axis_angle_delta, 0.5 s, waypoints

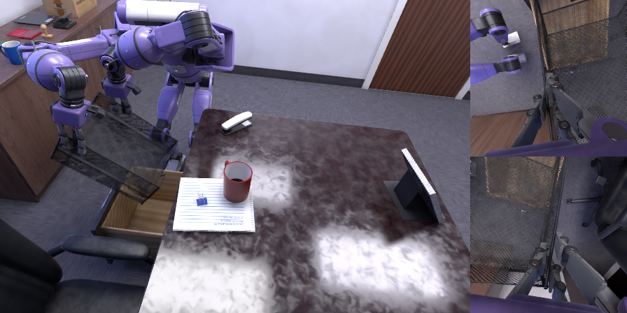R 694 -203 797, 15 -19 -97, 99 6 14, 9. L 423 -145 760, -11 -9 -99, 99 -2 -11, 6. Camera 1366 374 1485, -72 -3 -69, -10 99 7

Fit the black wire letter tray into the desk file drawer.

right position: 0.0 0.5 -3.4; rotation: 0.21 -0.97 -0.16 3.1; gripper: 0.0
left position: 0.2 0.3 -3.2; rotation: 0.25 0.92 0.29 1.8; gripper: 0.0
